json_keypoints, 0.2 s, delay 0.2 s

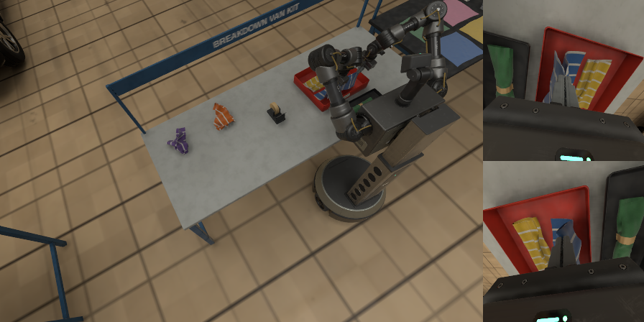R 461 -149 159, 19 1 -98, -98 -11 -19, 2. L 436 68 169, 19 2 -98, 98 11 19, 1. Base. Camera -370 970 1407, 44 -12 -89, -44 -90 -9
{"right": {"points": [438.6, -150.7, 277.1, 472.0, -147.6, 161.3, 450.5, -150.1, 157.1]}, "left": {"points": [413.0, 64.7, 287.3, 445.9, 68.9, 171.5, 425.5, 66.5, 167.5]}, "base": [0.0, 0.0, 0.000]}

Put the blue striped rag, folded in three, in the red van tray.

{"right": {"points": [424.5, -152.0, 257.9, 455.5, -149.8, 141.3, 430.4, -151.8, 137.4]}, "left": {"points": [405.2, 65.3, 267.5, 433.7, 67.9, 150.6, 414.0, 66.3, 147.4]}, "base": [0.0, 0.0, -0.001]}
